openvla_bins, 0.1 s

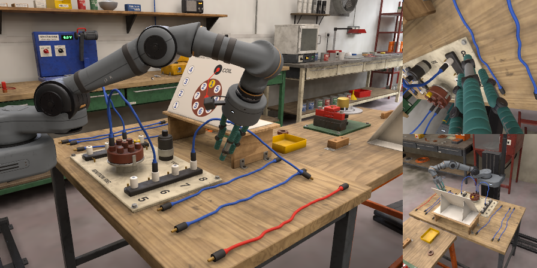R 65 45 940, -25 71 66, 74 58 -35, 33. Base. Camera 446, -1 -96 -29

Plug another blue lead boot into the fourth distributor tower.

133 129 126 120 151 140 65 128 128 128
